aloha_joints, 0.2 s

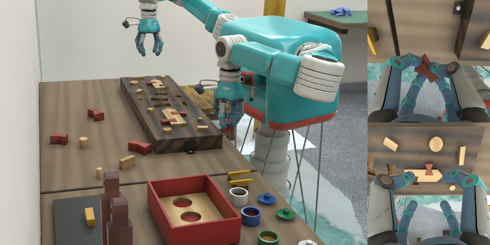R joints 105 101 -81 126 -66 93 9, 341 -384 183, -1 0 -100, -79 -61 1, 60, tips 0 -36 123, 36 0 123, 0 37 124, -37 0 124. L joints 79 75 -57 138 -78 92 32, 319 231 114, -1 0 -100, 64 -76 -1, 5, tips 0 7 122, 21 0 122, 0 -11 122, -21 0 122. Torso joints 317. Base. Camera 938 1355 599, -37 -86 -36, -92 39 3
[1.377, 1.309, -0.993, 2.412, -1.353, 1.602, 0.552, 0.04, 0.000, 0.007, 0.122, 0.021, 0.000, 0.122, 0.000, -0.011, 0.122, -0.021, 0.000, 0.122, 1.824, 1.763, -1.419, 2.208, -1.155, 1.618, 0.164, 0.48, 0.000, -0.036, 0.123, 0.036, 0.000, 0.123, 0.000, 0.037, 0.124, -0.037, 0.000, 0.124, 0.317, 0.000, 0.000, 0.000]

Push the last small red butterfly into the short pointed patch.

[1.379, 1.309, -0.992, 2.417, -1.352, 1.602, 0.557, 0.00, 0.000, -0.022, 0.097, -0.019, 0.000, 0.090, 0.000, 0.028, 0.083, 0.021, 0.000, 0.088, 1.825, 1.768, -1.418, 2.212, -1.154, 1.618, 0.164, 0.47, 0.000, -0.037, 0.123, 0.037, 0.000, 0.124, 0.000, 0.037, 0.123, -0.037, 0.000, 0.123, 0.317, -0.001, 0.002, -0.028]
